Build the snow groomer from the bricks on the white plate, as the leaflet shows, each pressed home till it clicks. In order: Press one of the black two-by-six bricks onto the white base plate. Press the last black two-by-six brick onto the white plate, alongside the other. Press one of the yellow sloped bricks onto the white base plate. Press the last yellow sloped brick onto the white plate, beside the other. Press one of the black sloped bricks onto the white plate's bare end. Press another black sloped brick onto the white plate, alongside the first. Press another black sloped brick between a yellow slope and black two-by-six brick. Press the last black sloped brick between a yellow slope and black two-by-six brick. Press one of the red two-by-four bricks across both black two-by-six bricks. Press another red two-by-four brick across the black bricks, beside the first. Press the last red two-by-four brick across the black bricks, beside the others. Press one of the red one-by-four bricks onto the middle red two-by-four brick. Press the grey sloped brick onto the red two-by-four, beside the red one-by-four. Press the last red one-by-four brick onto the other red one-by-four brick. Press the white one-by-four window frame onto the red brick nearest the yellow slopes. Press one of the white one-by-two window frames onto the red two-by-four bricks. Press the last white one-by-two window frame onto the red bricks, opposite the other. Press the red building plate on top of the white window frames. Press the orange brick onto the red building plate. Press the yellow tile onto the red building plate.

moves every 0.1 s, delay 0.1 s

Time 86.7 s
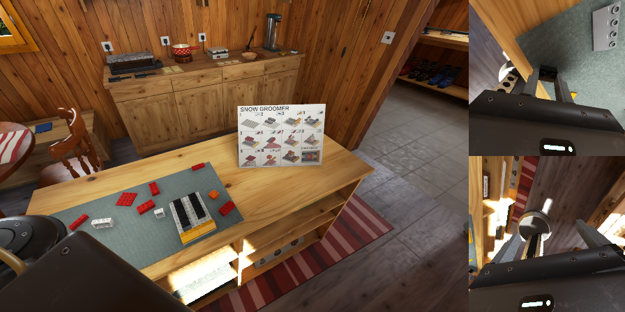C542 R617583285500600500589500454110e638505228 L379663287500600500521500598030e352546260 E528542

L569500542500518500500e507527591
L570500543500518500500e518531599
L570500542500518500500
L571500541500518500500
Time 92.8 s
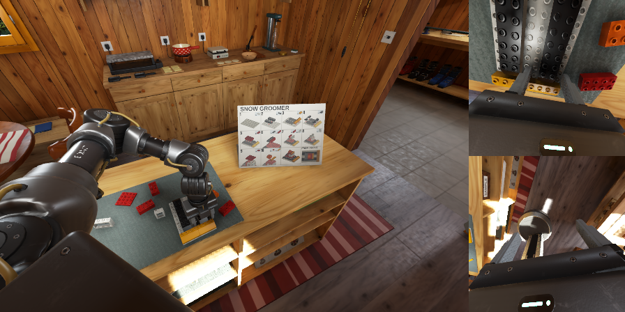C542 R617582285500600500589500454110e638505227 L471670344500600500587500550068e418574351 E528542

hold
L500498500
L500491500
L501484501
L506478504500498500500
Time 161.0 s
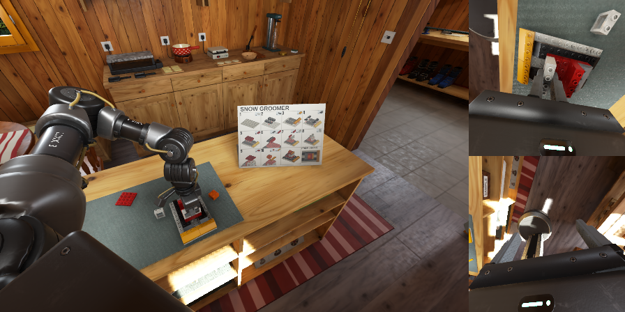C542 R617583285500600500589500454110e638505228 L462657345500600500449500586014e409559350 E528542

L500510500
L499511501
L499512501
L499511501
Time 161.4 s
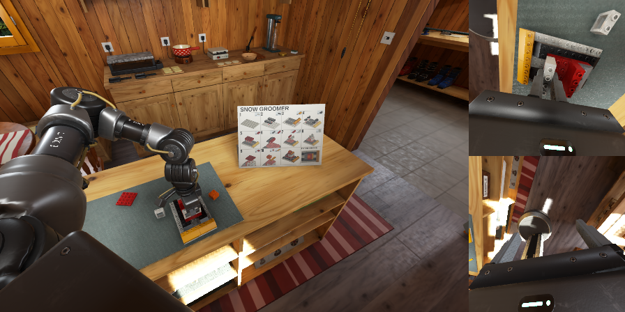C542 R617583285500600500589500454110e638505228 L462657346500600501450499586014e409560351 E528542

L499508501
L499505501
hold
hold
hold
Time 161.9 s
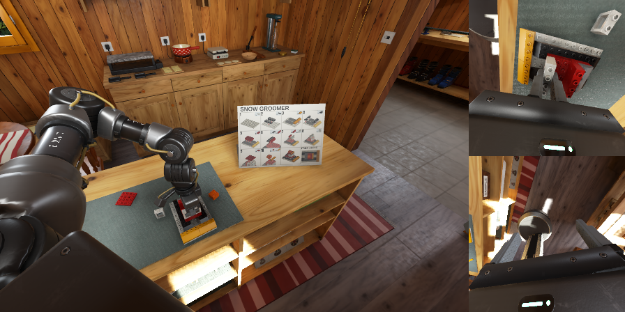C542 R617582285500600500589500454110e638505228 L462657345500600500449500586014e408560350 E528542

L499504501
L499503501
L499502501
L499501501
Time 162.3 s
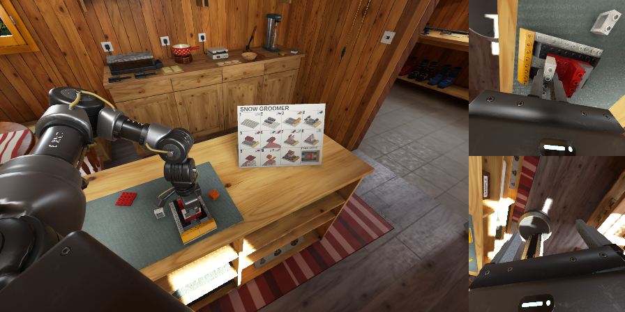C542 R617582285500600500589500454110e638504228 L462657345500600500450500586014e408560350 E528542

L499499501
L499498501
L500497500
L501498500
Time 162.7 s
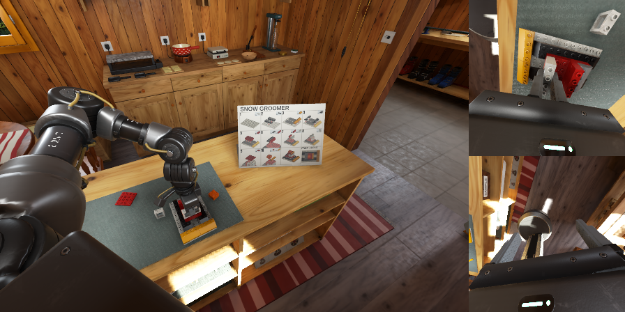C542 R617582285500600500589500454110e638504227 L462656345500600500449500586014e408559349 E528542

L501501500
L500505500e502500501
L500507500
L500508500
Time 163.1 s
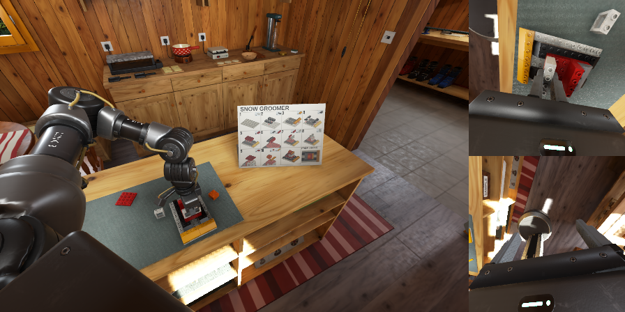C542 R617582285500600500589500454110e638504227 L462657345500600500450500586014e409559350 E528542

L500509500
L500510500
hold
hold
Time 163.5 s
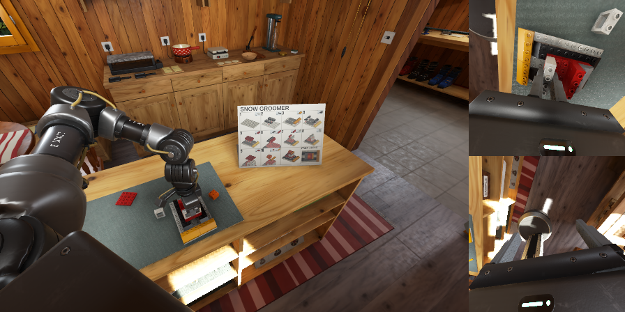C542 R617582285500600500589500454110e638504228 L462658346500600500450500586014e409559350 E528542

L500504500
L500502500
L500501500
hold
hold
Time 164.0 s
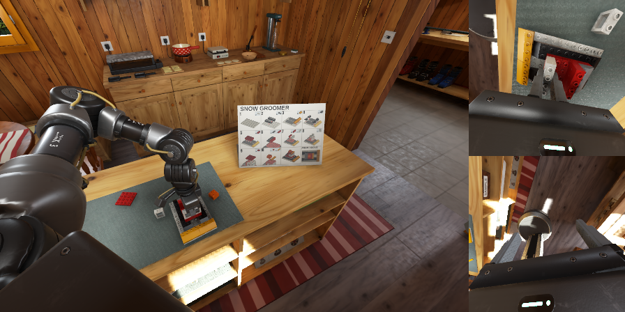C542 R617582285500600500589500454110e638504227 L462657345500600500450500586014e409559350 E528542

L500501500500500500510
hold
hold
hold
L500498500
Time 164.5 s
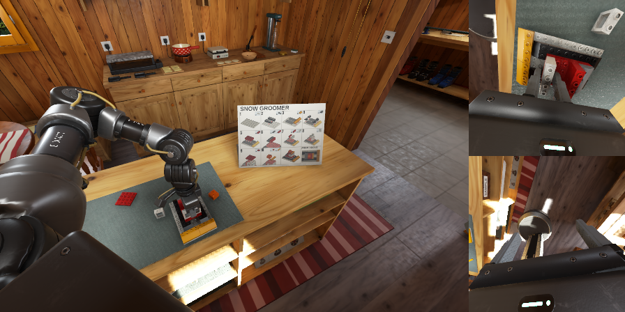C542 R617582285500600500589500454110e638504227 L462658345500600500450500586024e409559350 E528542

L500492500
L500484500
L500478500
L498477500
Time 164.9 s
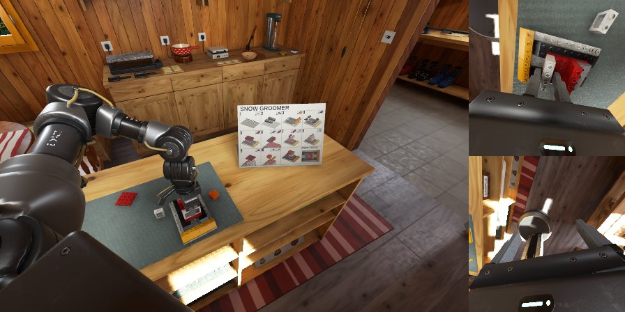C542 R617582285500600500589500454110e638504227 L462653345500600500450500586024e408557349 E528542

L494485500
L486494501500501501500
L475499503500502500500
L464500505500503500500e465498481
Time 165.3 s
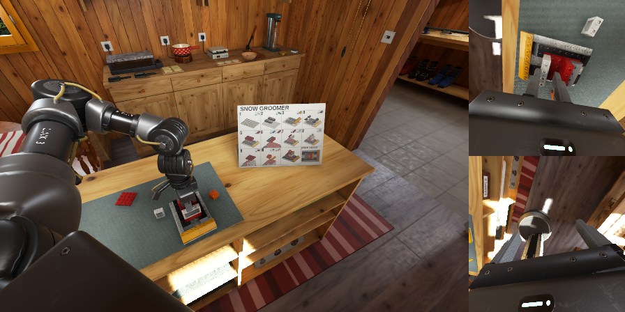C542 R617582285500600500589500454110e638504227 L457649346500600500451500587024e402555347 E528542

L452500506500504500500
L447502507500505500500
L448511506500505500500
L454521506500504500500
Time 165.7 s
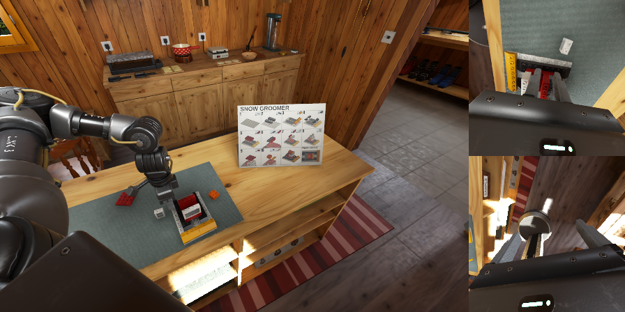C542 R617582285500600500589500454110e638504227 L437651348501600500457500590024e385556335 E528542

L466526504500503501500
L477523504
L489514502
L496505501501501500500
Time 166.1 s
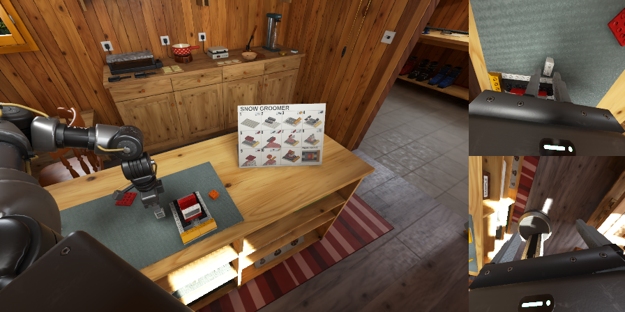C542 R617582285500600500589500454110e638504227 L429659349500600500458500591024e380559330 E528542

hold
hold
hold
L501505501
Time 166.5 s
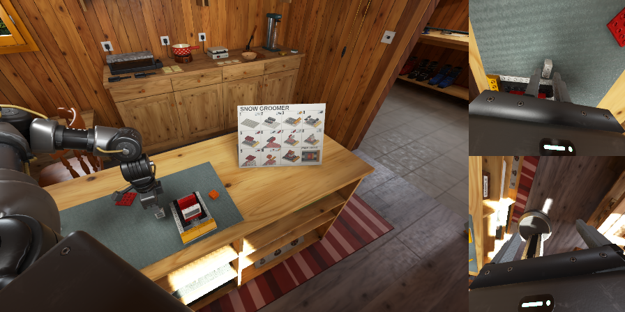C542 R617582285500600500589500454110e638504227 L428659349500600500459500591024e379559330 E528542

L501510501500501500500
L500516501
L500519501
L500519500
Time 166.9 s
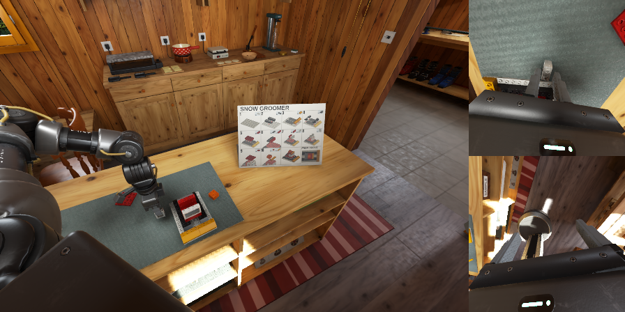C542 R617582285500600500589500454110e638504227 L428665350500600500460500592024e381561331 E528542

L500515500e506503505
L500510499
L501505500
hold
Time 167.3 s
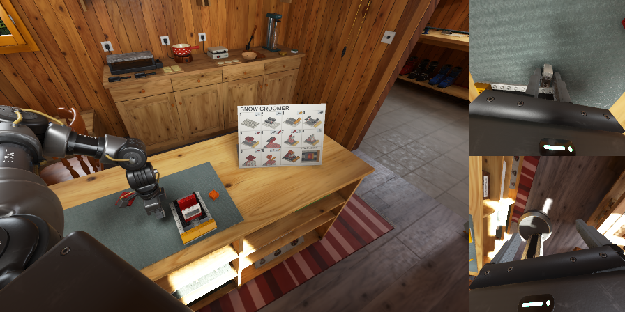C542 R617583285500600500589500454110e638505227 L428669349500600500460500592024e383562332 E528542

L500500500
hold
hold
L500500500500500500483
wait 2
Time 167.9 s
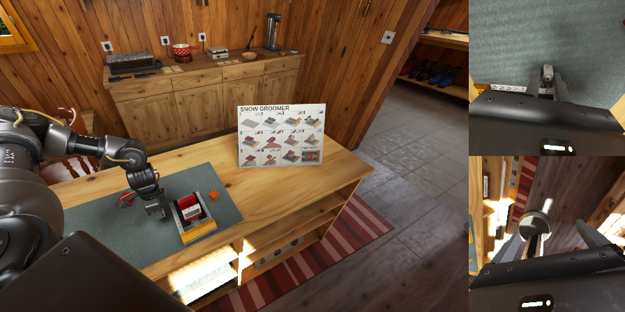C542 R617583285500600500589500454110e638505227 L428669350500600500460500592016e383563333 E528542

hold
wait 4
L504493500500505500500
L509483501500511500500
L517464502500519500500
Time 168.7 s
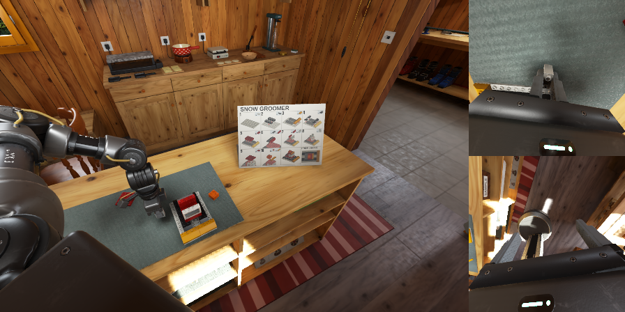C542 R617583285500600500589500454110e638505227 L430666350500600500466500594014e383562333 E528542

L523450502499526500500
L530447503500535500500
L534456503500540501500e523478518
L537473503500544501500e531482523
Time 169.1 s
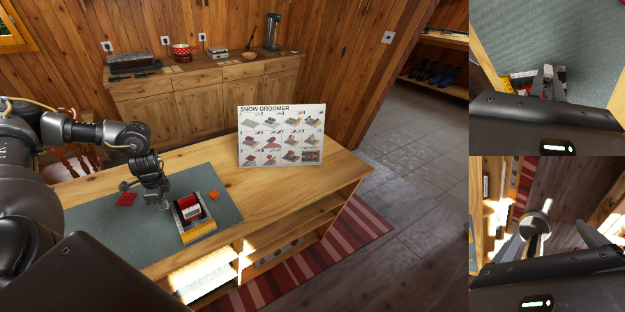C542 R617583285500600500589500454110e638505227 L438650351501600500499500600014e387555336 E528542

L538487504499544501500e536487525
L538498504499544500500e537493523
L537500504500543499500e536495520
L533500503500539499500e531498516
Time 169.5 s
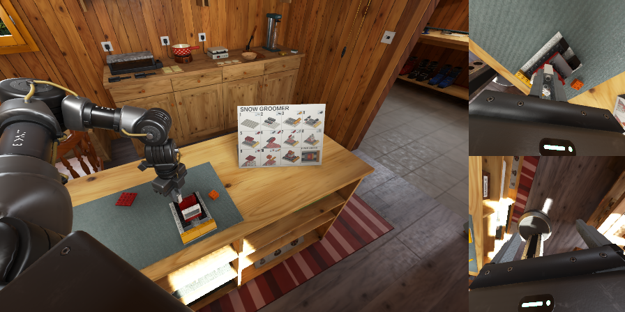C542 R617583285500600500589500454110e638505227 L454646352500600500560500580014e400551345 E528542

L529500502500534500500e528499514
L521502501500525500500e522499510
L515503501501517500500e515499507
L507503501500508499500e507503502
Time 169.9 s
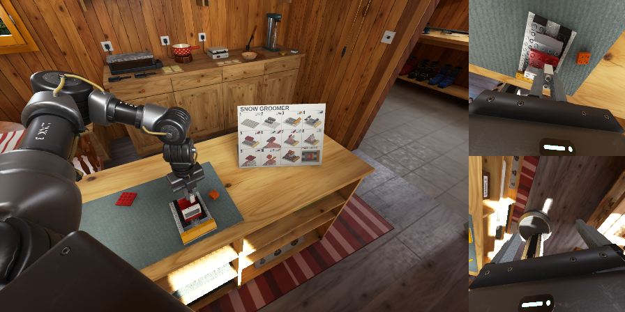C542 R617583285500600500589500454110e638505227 L463646353500600500584500555014e409550350 E528542

Le502503500
hold
hold
hold
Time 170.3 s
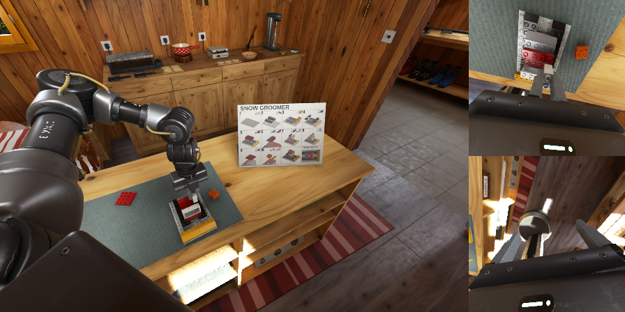C542 R617582285500600500589500454110e638504227 L464645354500600500586500551014e410550350 E528542

hold
hold
hold
hold
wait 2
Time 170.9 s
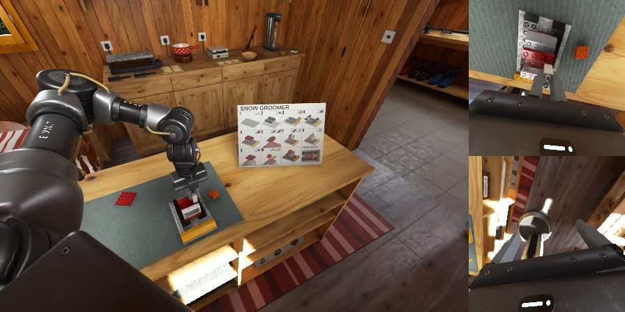C542 R617582285500600500589500454110e638504227 L464646354500600500586500551014e409550350 E528542

hold
L500502500
L500503499
L500504499
L500504499
L500503500
